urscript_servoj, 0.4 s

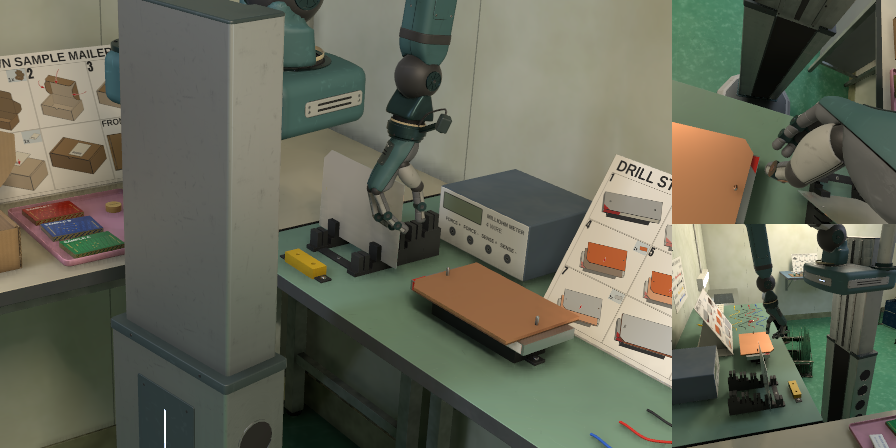R joints 7 50 138 3 -152, 303 -58 164, 33 -33 -89, -75 47 -46, 17, tips 15 31 125, 22 62 126, 4 63 125. Torso joints 930. Base. Camera -1028 -1142 849, 67 63 -38, 70 -72 5
servoj([0.1162, 0.8653, 2.4142, 0.0547, -2.6443])
rq_move(211)
set_thumb([0.015, 0.031, 0.125])
set_index([0.022, 0.062, 0.126])
set_middle([0.004, 0.063, 0.125])
set_torso([0.930])
set_base([0.000, 0.000, 0.0000])

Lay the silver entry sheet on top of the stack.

servoj([-0.2014, 0.8546, 2.1350, 0.6115, -2.4705])
set_thumb([0.015, 0.031, 0.124])
set_base([0.000, 0.000, 0.0003])
